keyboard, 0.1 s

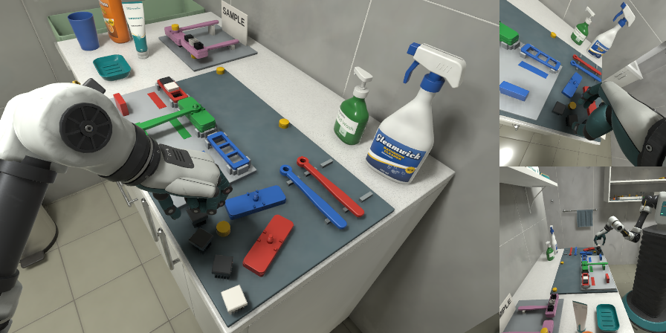R -71 382 288, 0 100 0, 91 0 42, 38, tips 15 20 124, 24 73 126, 6 73 125, -10 40 66, -22 39 59. Base. Camera 485, 3 71 70, 100 -4 0

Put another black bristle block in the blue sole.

> d1 B -1 0 0.0
